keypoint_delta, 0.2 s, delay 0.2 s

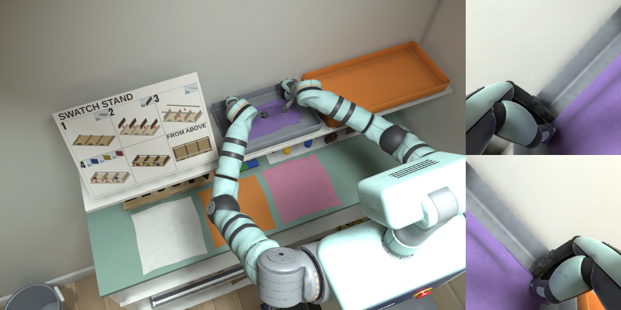R 139 1074 897, -6 98 17, -33 -18 92, 0, tips 13 34 103, 18 46 104, 4 46 104. L -42 1074 832, -6 98 17, 34 18 -92, 0, tips 12 -35 103, 17 -45 105, 4 -45 104. Base. Camera 1449, -3 85 53, 100 4 0

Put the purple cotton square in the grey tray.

R494511515503501493499500502t500505498i499495498m500499500 L494511516502501496502502496t501495498i500505498m500500500
